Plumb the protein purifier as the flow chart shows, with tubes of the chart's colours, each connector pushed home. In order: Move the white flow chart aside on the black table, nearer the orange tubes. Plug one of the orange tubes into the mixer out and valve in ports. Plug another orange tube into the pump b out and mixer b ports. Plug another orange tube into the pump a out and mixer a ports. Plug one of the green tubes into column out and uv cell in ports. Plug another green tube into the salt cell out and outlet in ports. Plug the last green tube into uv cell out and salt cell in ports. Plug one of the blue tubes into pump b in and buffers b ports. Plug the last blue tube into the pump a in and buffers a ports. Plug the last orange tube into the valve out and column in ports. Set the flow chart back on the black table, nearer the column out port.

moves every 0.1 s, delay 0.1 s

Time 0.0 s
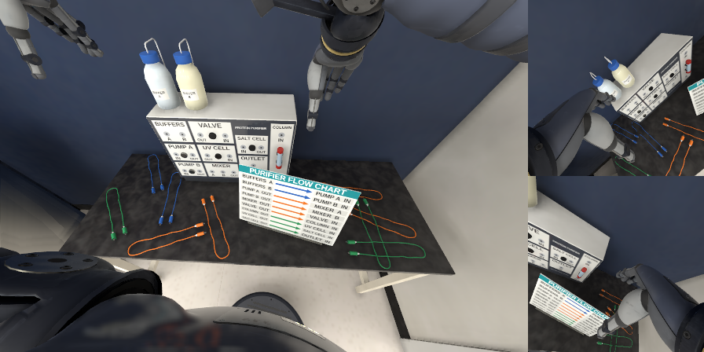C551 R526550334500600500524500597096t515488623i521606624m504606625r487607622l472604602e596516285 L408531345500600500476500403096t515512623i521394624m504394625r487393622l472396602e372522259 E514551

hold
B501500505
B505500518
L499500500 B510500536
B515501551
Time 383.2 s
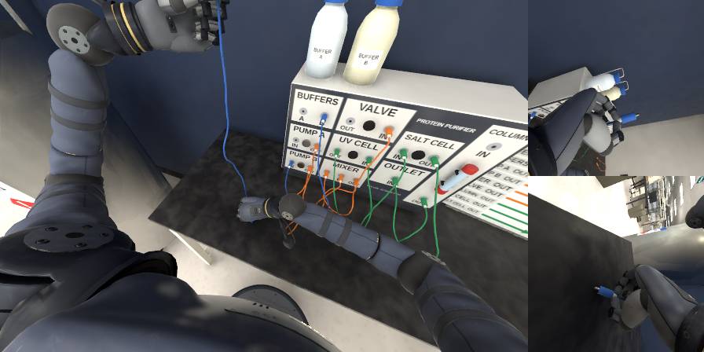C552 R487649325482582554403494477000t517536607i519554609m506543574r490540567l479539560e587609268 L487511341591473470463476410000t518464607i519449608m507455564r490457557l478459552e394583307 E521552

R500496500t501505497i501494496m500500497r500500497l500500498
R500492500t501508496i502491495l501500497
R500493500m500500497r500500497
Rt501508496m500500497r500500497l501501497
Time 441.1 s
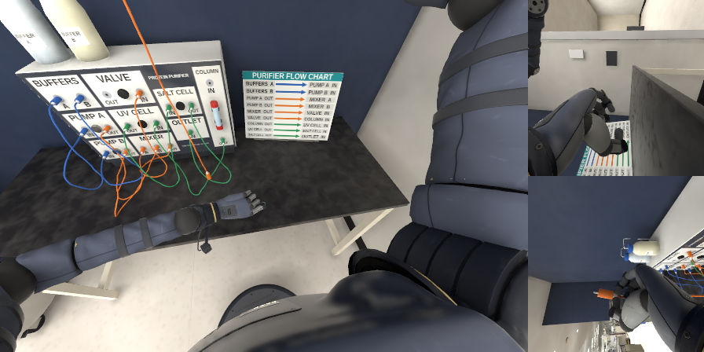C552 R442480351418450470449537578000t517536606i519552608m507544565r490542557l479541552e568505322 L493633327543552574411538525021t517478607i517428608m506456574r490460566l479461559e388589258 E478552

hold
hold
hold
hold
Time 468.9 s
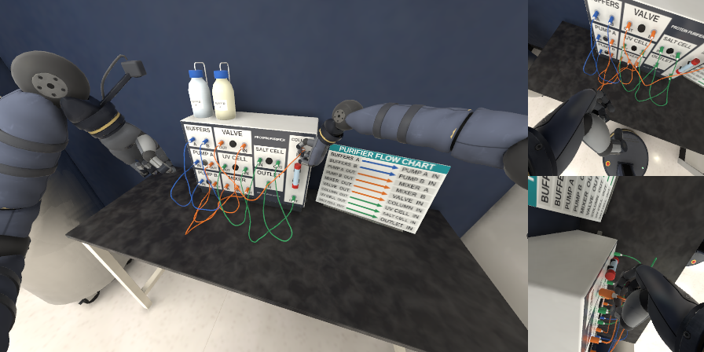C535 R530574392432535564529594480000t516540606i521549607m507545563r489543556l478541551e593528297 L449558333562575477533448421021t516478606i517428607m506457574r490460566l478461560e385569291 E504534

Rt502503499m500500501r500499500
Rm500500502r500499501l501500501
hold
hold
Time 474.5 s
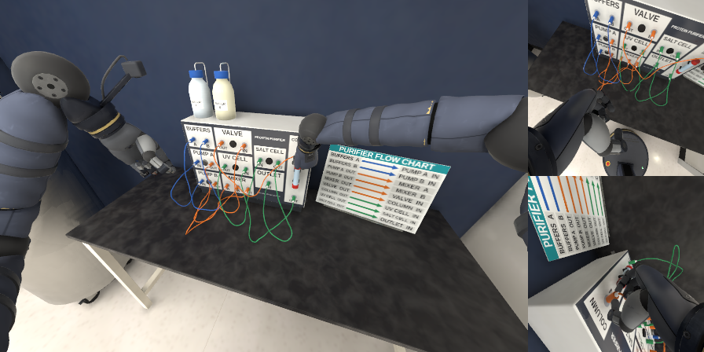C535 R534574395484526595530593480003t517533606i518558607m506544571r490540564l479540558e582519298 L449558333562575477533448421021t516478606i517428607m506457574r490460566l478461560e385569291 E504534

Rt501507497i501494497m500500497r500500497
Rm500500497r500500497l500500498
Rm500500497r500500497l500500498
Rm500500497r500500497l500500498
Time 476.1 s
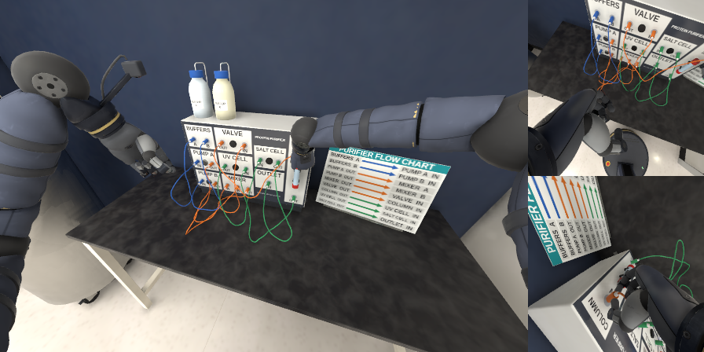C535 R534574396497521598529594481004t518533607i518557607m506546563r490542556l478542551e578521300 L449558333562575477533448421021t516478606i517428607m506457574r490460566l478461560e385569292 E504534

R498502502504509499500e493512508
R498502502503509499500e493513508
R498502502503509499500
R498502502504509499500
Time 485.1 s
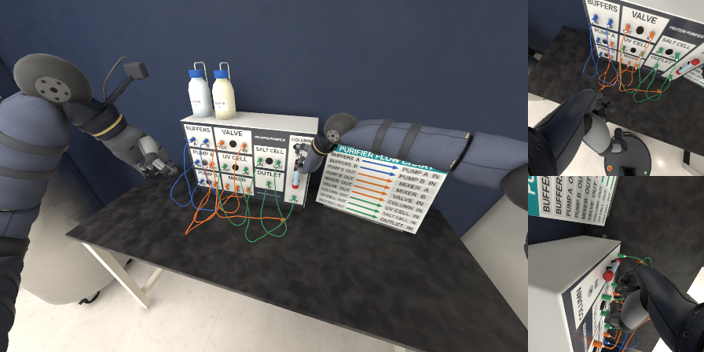C535 R528577387441529575531594488017t517524606i517570608m506543574r490540565l479539560e602536295 L451560334559579482533456416017t517475606i517431607m506457574r490460566l478461560e383568289 E504534

R517515458 L533541512523506511500t500498500e499510497
R530522458499500501500e537505470 L538547516525506512500t499500500i500500501
R537526458 L541549517525507512500i501503499l501500499
R537526459 L542548517526507512500t500499500i500501500l501500500
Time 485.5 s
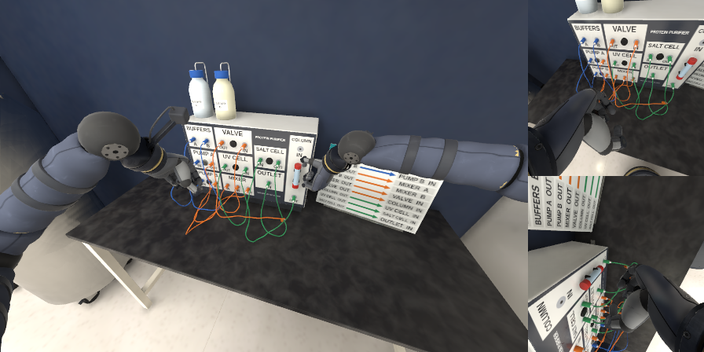C535 R537584369441529575531594487021t517522606i517572608m506543574r490540565l479539560e617538283 L465579341544590505529491405013t517473606i517433608m506457574r490460566l478461560e385575290 E504534

R535525459 L541546515526506512500t500498499i500503499e525538512
R533523461 L541545514525506511500t501499500i500499500
R529520466 L543545513525506511500
R524517472500500499500 L544546512525506511500
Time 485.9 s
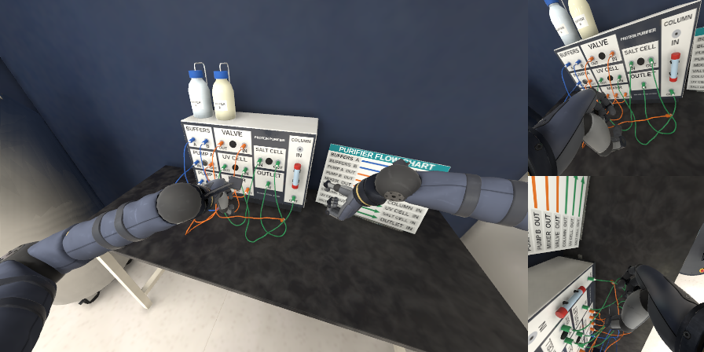C535 R552595352441529575531594487021t517522606i517572608m506543574r490540565l479539560e631546266 L481599349530589534517530406011t517472606i518435607m506457574r490460566l479461560e397591295 E504534

R518512479 L546547511524506510500e534535505
R512508486 L546547511523506510500e536532504
R506504493 L544547512522506510500e537530502
R502501498 L540546514520505510500e536526500
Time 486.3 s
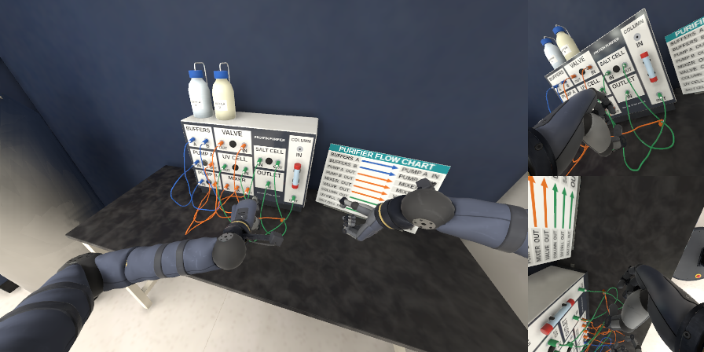C535 R559599344441530575531594487021t517522606i517572608m506543574r490540565l479539560e635549258 L500618355521577561502562421012t518472606i518434607m506457574r490460566l479461560e411604297 E504534

L529541517517504508500e529519500
L517534520514503506500e520511500
L505524520508502503500
L499515517
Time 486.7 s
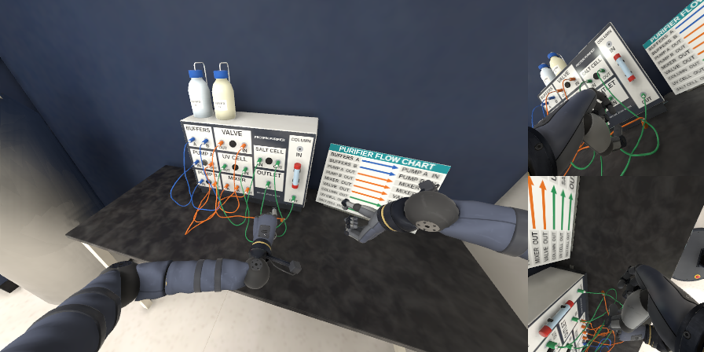C535 R559599344441530575531594487021t517522606i517572608m506543574r490540565l479539560e635549258 L511633363517563576490577437012t518472606i518434607m506457574r490460566l479461560e421609297 E504534

L498508509
L499502503
hold
hold
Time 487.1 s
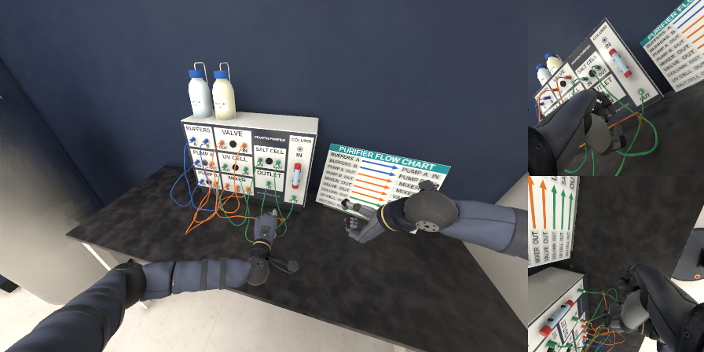C535 R559599344441530575531594487021t517522606i517572608m506543574r490540565l479539560e635549258 L510636367517563576490578438012t518472606i518434607m506457574r490460566l479461560e421610297 E504534

L499500504
L498501508
L497502513
L496504516
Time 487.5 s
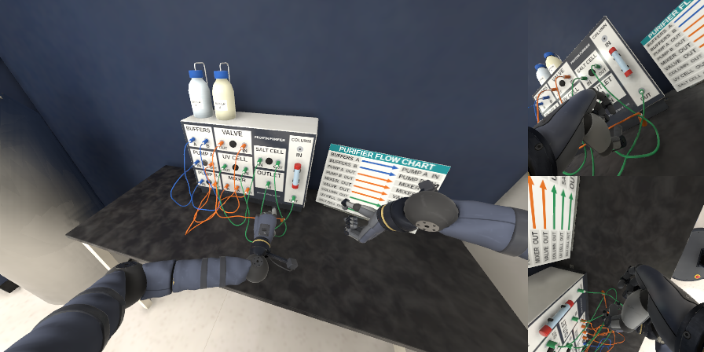C535 R559599344441530575531594487021t517522606i517572608m506543574r490540565l479539560e635549258 L509637370517563576490578438012t518472606i518434607m506457574r490460566l479461560e422609297 E504534

L497506516
L497508513
L498507510
L499505506
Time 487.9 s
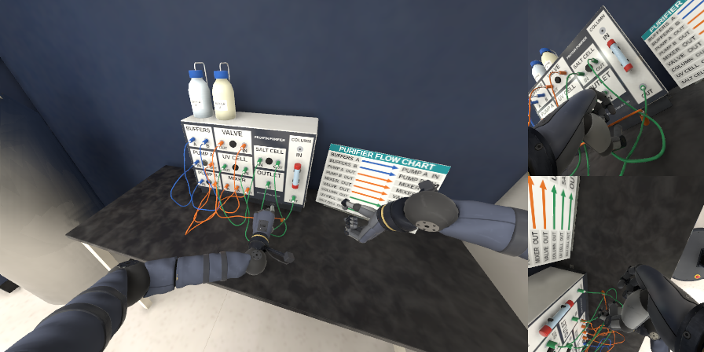C535 R559599344441530575531594487021t517522606i517572608m506543574r490540565l479539560e635549258 L508640376517563576490578438012t518472606i518434607m506457574r490460566l479461560e423609298 E504534

L500502503
hold
L500499500
hold
hold
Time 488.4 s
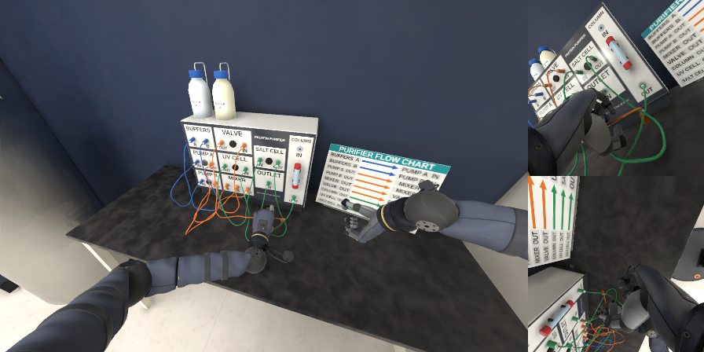C535 R559599344441530575531594487021t517522606i517572608m506543574r490540565l479539560e635549258 L508640377517563576490578438012t518472606i518434607m506457574r490460566l479461560e423609298 E504534

hold
Lt500495500i500504500
L500500499
Li500504501
Li501504501
Lt500499500i501505500
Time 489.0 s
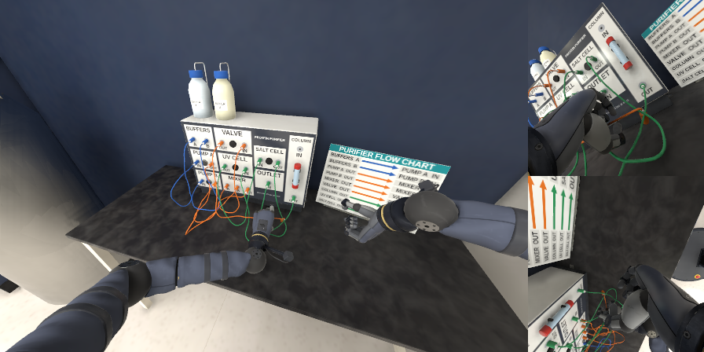C535 R559599344441530575531594487021t517522606i517572608m506543574r490540565l479539560e635549258 L508640376517563576490578438005t518467606i518438608m506457574r490460566l479461560e423609298 E504534

Lt500499500i501505500
Lt500498500i500505500
Lt500497500i500505500
Lt500497500i500505500
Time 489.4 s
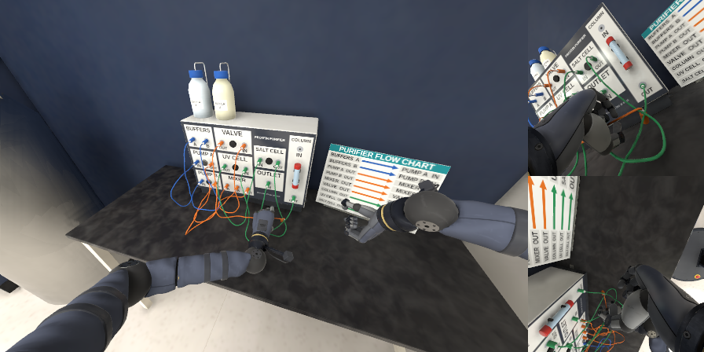C535 R559599344441530575531594487021t517522606i517572608m506543574r490540565l479539560e635549258 L508640376517563576490578438000t518465606i519444608m506457574r490460566l479461560e423609298 E504534

Lt500497500i501505500
Lt500497500i501505499
Lt500496499i501505498
Lt500495499i501505498
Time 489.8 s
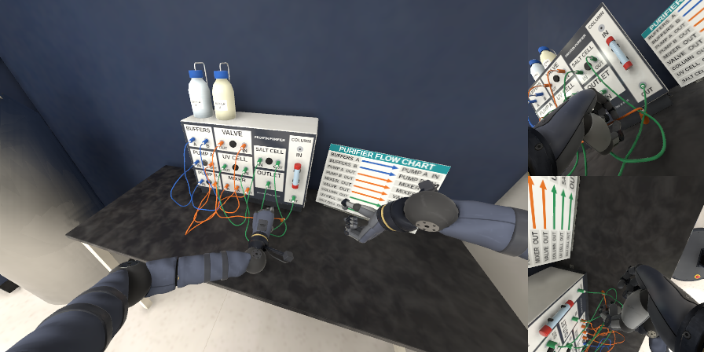C535 R559599344441530575531594487021t517522606i517572608m506543574r490540565l479539560e635549258 L508640376517563576490578438000t518463607i519448609m506457574r490460566l479461560e423609298 E504534

Lt500499499i500502499
Lt500496497i500505496m500500499r500500499l500500499
Lt501492495i501508494m500500497r500500497l500500497
Lt501491495i502509494
Lm500500497r500500497l501500497
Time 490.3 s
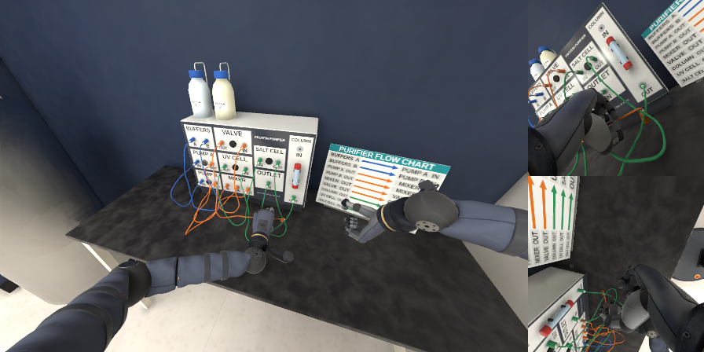C535 R559599344441530575531594487021t517522606i517572608m506543574r490540565l479539560e635549258 L508640376517563576490578438000t518462606i520449608m506457572r490460564l479461558e423609298 E504534

Lm500500497r500500497l501499498
Lm500500497l501499498
Lm500500497r500500497l500500498
Lm500500497l500500498
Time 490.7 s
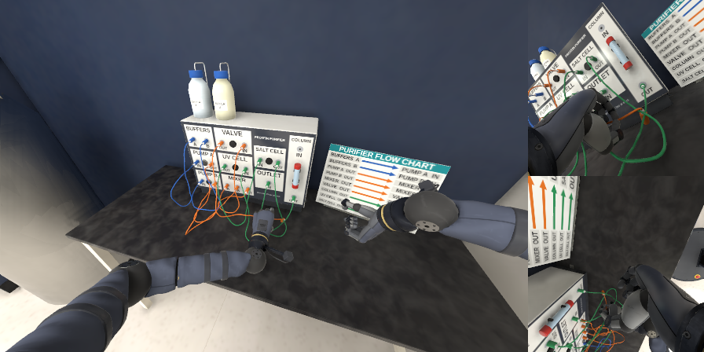C535 R559599344441530575531594487021t517522606i517572608m506543574r490540565l479539560e635549258 L508640376517563576490578438000t518462606i520450607m507456568r490460561l479460555e423609298 E504534

Lm500500497r500499497l500500498
Lm500500497l500499498
hold
Lm500499498r499499499l500499499
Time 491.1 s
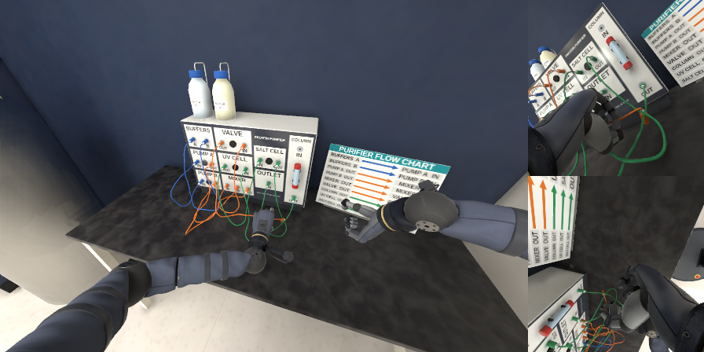C535 R559599344441530575531594487021t517522606i517572608m506543574r490540565l479539560e635549258 L508640376517563576490578438000t518462606i519450607m507456565r490459558l479460552e423609298 E504534

Lr499499499l500499499
Lm500499499
Lr500499499
L500498499e499497503
L501496497r500498499
L502492495
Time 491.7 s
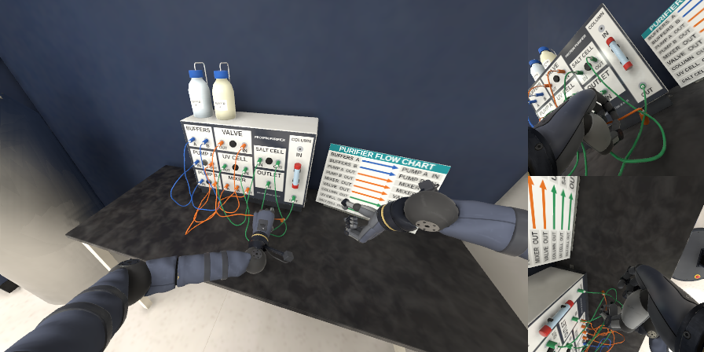C535 R559599344441530575531594487021t517522606i517572608m506543574r490540565l479539560e635549258 L508639376517563576490578438000t518462606i519450607m507455563r490458556l478458551e423608298 E504534

L503489493
L504487491
L504485489
L503484488
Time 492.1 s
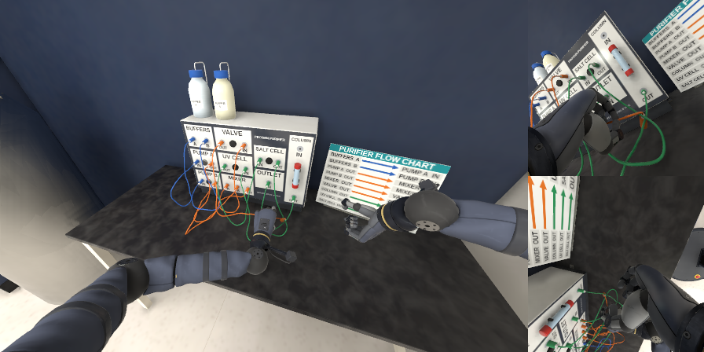C535 R559599344441530575531594487021t517522606i517572608m506543574r490540565l479539560e635549258 L510634372517563576490578438000t518462606i519450607m507455563r490457556l478458551e422608299 E504534

L503484487
L503485486e498496502
L502485486e498495502
L502485486e497497501
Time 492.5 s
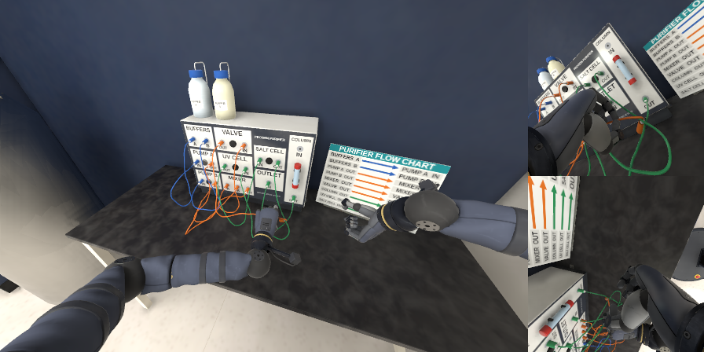C535 R559599344441530575531594487021t517522606i517572608m506543574r490540565l479539560e635549258 L511627366517563576490578438000t518462606i519450607m507455563r490457556l478458551e421607299 E504534

L501486486e498498500
L500487487
L500489488
L500492490
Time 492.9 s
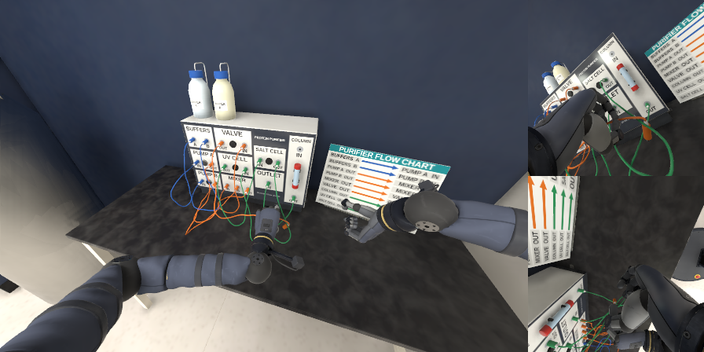C535 R559599344441530575531594487021t517522606i517572608m506543574r490540565l479539560e635549258 L511622361517563576490578438000t518462606i519450607m507455563r490457556l478458551e420606299 E504534

L500494493
L499496496
hold
hold
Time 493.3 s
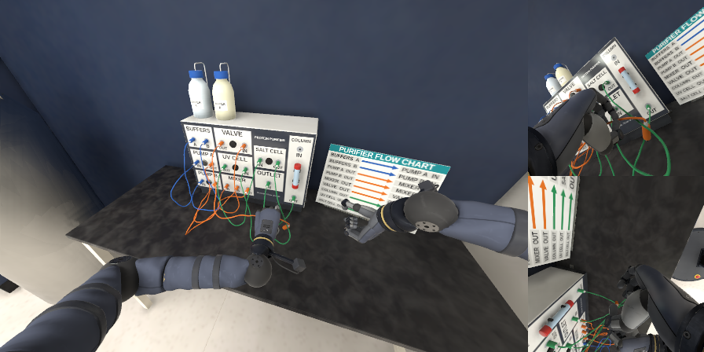C535 R559599344441530575531594487021t517522606i517572608m506543574r490540565l479539560e635549258 L511620359517563576490578438000t518462606i519450607m507455563r490457556l478458551e419606299 E504534

hold
L502500500501501499500
L504500501503503497500
L506501501505506495500
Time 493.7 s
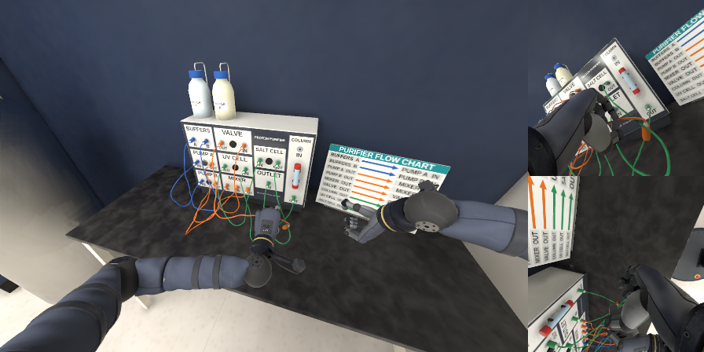C535 R559599344441530575531594487021t517522606i517572608m506543574r490540565l479539560e635549258 L512620359520561577490579440000t518462606i519450607m507455563r490457556l478458551e419607298 E504534

L507501501507507493500
L509500500508508492500
L511499499508509491500
L512498498509510490500e500502499
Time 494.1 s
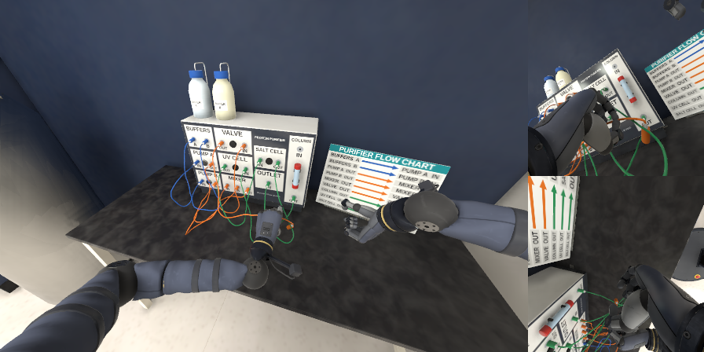C535 R559599344441530575531594487021t517522606i517572608m506543574r490540565l479539560e635549258 L517620359535549580493586450000t518462606i519450607m507455563r490457556l478458551e418609296 E504534

L512498496509510490500
L511497495509510491500
L510496495509510491500
L509496493509510491500
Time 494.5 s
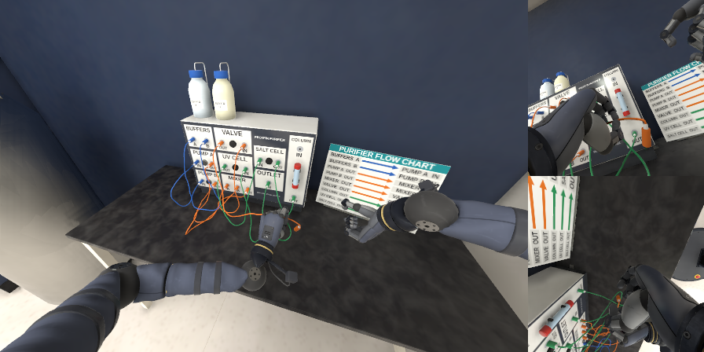C535 R559599344441530575531594487021t517522606i517572608m506543574r490540565l479539560e635549258 L522618358552532579499593463000t518462606i519450607m507455563r490457556l478458551e419609296 E504534

L509497492509510491500
L507497492509510491500
L505496492508509491500
L504496490506506494500
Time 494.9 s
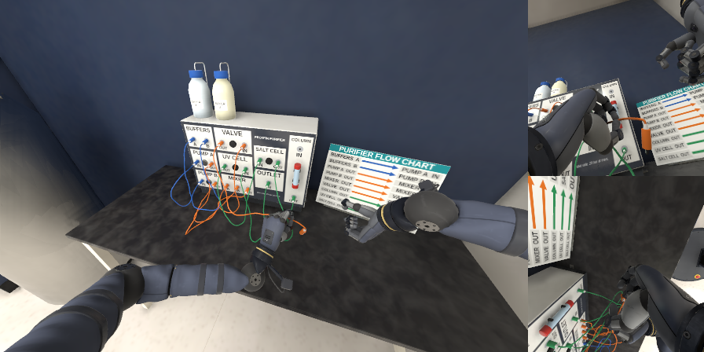C535 R559599344441530575531594487021t517522606i517572608m506543574r490540565l479539560e635549258 L526616354566515573507596475000t518462606i519450607m507455563r490457556l478458551e421610296 E504534

L503496489503503497500
L501497490
L499497493
hold
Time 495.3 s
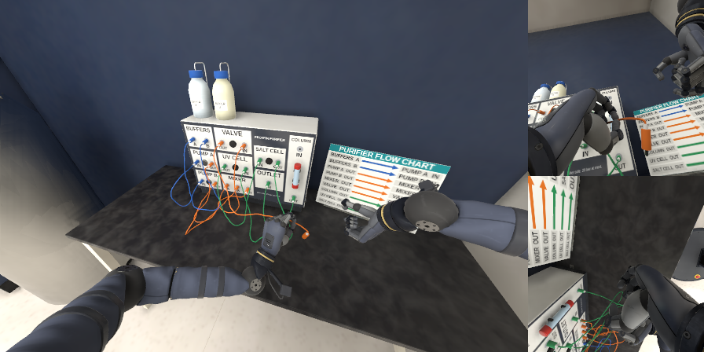C535 R559599344441530575531594487021t517522606i517572608m506543574r490540565l479539560e635549258 L527614350569511572509597477000t518462606i519450607m507455563r490457556l478458551e420611296 E504534

hold
L500500500
hold
hold
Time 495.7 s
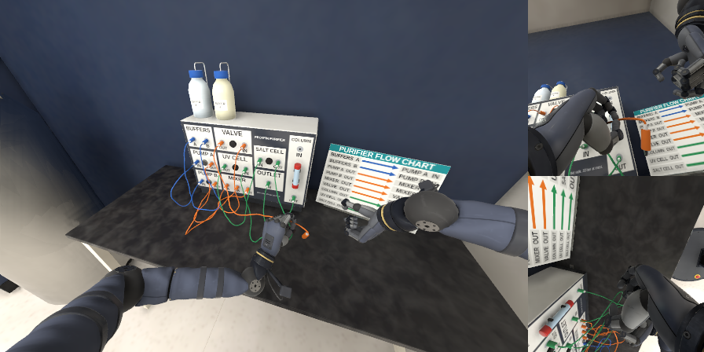C535 R559599344441530575531594487021t517522606i517572608m506543574r490540565l479539560e635549258 L526614350569511572509597477000t518462606i519450607m507455563r490457556l478458551e420611295 E504534

hold
hold
hold
hold
